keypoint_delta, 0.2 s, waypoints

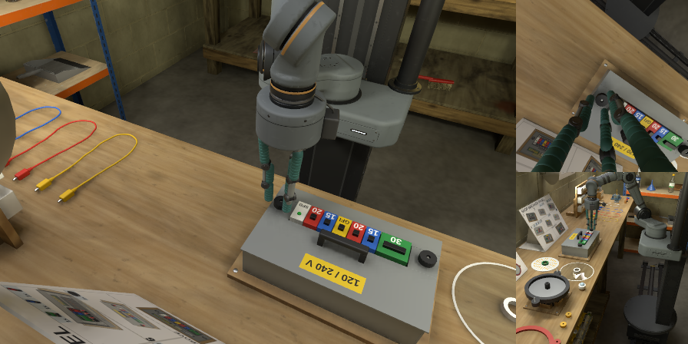R 56 454 450, 0 100 0, 65 0 76, 31. Camera 1401, 2 66 75, 100 -3 0

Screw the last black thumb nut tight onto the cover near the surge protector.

R501500500519500489477500511
